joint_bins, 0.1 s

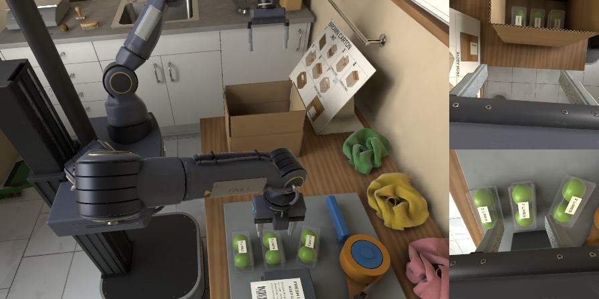R joints 47 37 49 91 -51 70 -71, 481 -352 987, 0 0 -100, 100 -6 0, 63. L joints 15 40 22 48 -11 95 -91, 579 264 1153, -2 -38 -93, -100 3 0, 110. Torso joints 563. Base. Camera 351 -725 1657, 4 71 -71, 99 -10 -5

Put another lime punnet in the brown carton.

128 132 125 131 124 122 129 145 128 128 128 128 128 128 128 255 128 128 128 128
